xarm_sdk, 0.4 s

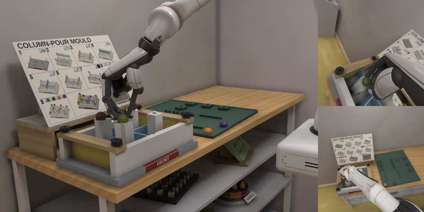R 584 334 167, 0 1 -100, 87 50 0, 11, tips 21 49 176, 35 89 179, 8 74 177, -14 61 79, -31 59 72. Base. Camera -125 1073 426, 60 -77 -23, -79 -61 -4
arm.set_servo_cartesian([584.0, 334.4, 167.4, 180.0, -0.5, 119.9])
arm.set_gripper_position(71)
arm.move_thumb(20.8, 48.7, 175.6)
arm.move_index(34.9, 88.6, 178.9)
arm.move_middle(7.6, 74.3, 176.7)
arm.move_ring(-14.0, 61.3, 79.4)
arm.move_little(-31.1, 59.4, 72.1)
base.move(0.0, 0.0, 0.0)

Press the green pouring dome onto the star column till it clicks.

arm.set_servo_cartesian([583.5, 333.8, 161.2, 180.2, -0.3, 119.9])
arm.set_gripper_position(3)
arm.move_thumb(25.3, 82.2, 162.2)
arm.move_index(30.6, 67.2, 171.7)
arm.move_middle(7.4, 61.9, 169.4)
arm.move_ring(-14.2, 61.6, 79.1)
arm.move_little(-30.4, 59.1, 72.9)
base.move(0.0, -0.1, 0.0)
